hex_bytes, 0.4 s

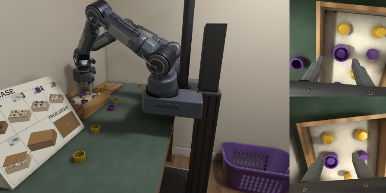R -386 335 1251, 0 100 0, 97 0 -25, 57. L -351 341 1077, 0 100 0, -97 0 24, 57. Base. Camera 464, 1 32 95, 100 -2 0

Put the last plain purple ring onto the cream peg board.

B37A357C58127F895D7BF7CC6F17D18008008007B1800800800
